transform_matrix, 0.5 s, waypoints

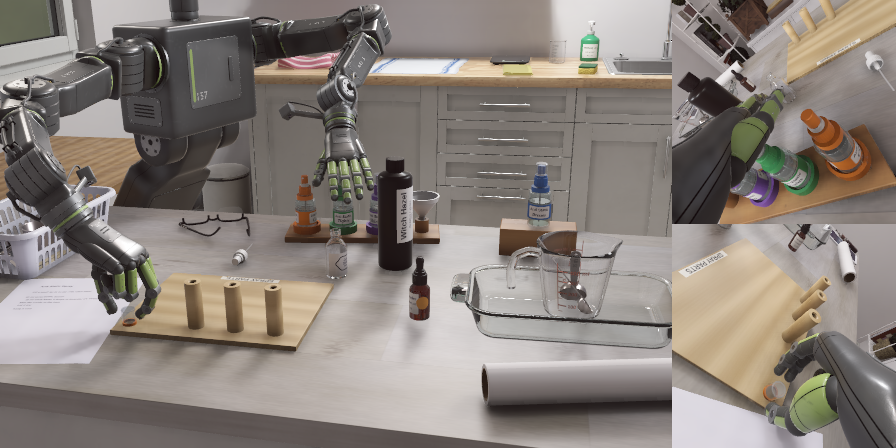R 487 -626 37, -1 0 -100, 92 40 -1, 32, tips 15 23 125, 24 71 126, 7 71 125, -10 40 66, -21 39 59. L 520 -134 68, 9 -11 -99, -63 77 -14, 29, tips 56 -104 74, 27 -143 97, 5 -153 102, -17 -145 97, -40 -122 85. Base. Camera 1344 -1300 512, -55 77 -32, 82 57 -3
right matrix: -0.398 0.917 -0.009 0.487 0.917 0.398 0.004 -0.626 0.007 -0.007 -1.000 0.037; gripper: 0.032; thumb: 0.015 0.023 0.125; index: 0.024 0.071 0.126; middle: 0.007 0.071 0.125; ring: -0.010 0.040 0.066; little: -0.021 0.039 0.059
left matrix: -0.773 -0.628 0.091 0.520 -0.634 0.765 -0.109 -0.134 -0.002 -0.142 -0.990 0.068; gripper: 0.029; thumb: 0.056 -0.104 0.074; index: 0.027 -0.143 0.097; middle: 0.005 -0.153 0.102; ring: -0.017 -0.145 0.097; little: -0.040 -0.122 0.085
base: 0.000 0.000 0.000

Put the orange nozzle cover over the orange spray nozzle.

right matrix: -0.397 0.918 -0.007 0.487 0.918 0.397 0.003 -0.626 0.006 -0.006 -1.000 0.029; index: 0.024 0.070 0.126; middle: 0.006 0.071 0.125; little: -0.021 0.039 0.060
left matrix: -0.773 -0.628 0.091 0.519 -0.634 0.765 -0.109 -0.134 -0.002 -0.142 -0.990 0.069; thumb: 0.056 -0.103 0.074; ring: -0.017 -0.144 0.098
